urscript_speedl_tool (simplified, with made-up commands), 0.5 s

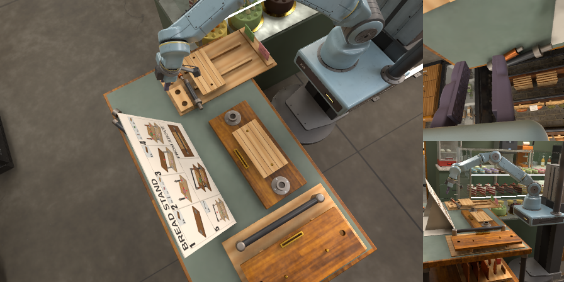R -196 719 447, -33 94 -12, 36 0 -93, 26. Base. Camera 853, -5 95 32, 100 5 0

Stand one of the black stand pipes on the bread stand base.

speedl(in_tool([0.043, 0.044, -0.020, -0.02, 0.09, 0.85]), a=5)
rq_move(139)
set_base([0.001, 0.000, 0.000])
